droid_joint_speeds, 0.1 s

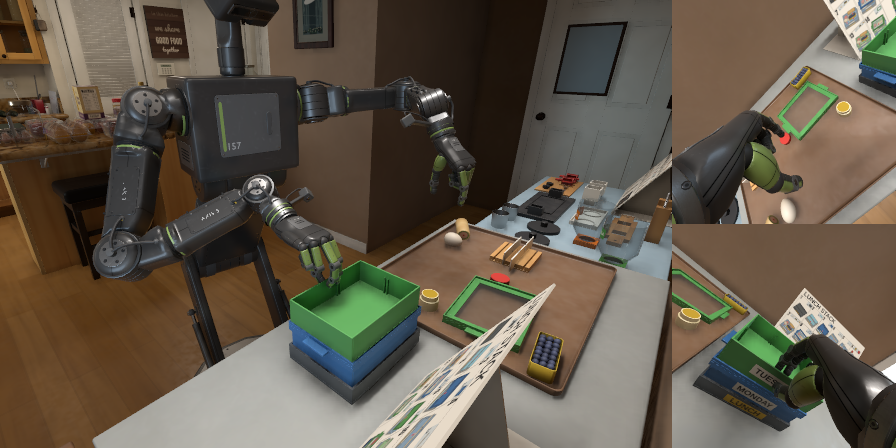R joints 31 24 -58 123 -9 -80 54, 467 -30 127, 41 5 -91, 89 19 41, 16, tips 15 31 124, 24 62 125, 6 63 125, -10 40 65, -22 39 59. L joints 104 80 -102 119 71 -65 42, 445 350 218, -8 0 -100, -100 1 8, 45, tips 15 -6 125, 15 -88 126, 7 -44 74, -9 -40 66, -21 -39 59. Torso joints 448. Base. Camera 966 -382 512, -73 55 -40, 60 80 0

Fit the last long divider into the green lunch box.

[0.14, -0.06, 0.10, 0.13, 0.16, -0.24, -0.12, 0.83, 0.000, 0.000, 0.000, 0.000, 0.000, 0.000, 0.000, 0.000, 0.000, 0.000, 0.000, 0.000, 0.000, 0.000, 0.000, 0.00, 0.00, 0.00, 0.00, 0.00, 0.00, 0.00, 0.53, 0.000, 0.000, 0.000, 0.000, 0.000, 0.000, 0.000, 0.000, 0.000, 0.000, 0.000, 0.000, 0.000, 0.000, 0.000, 0.000, 0.000, 0.000, 0.00]
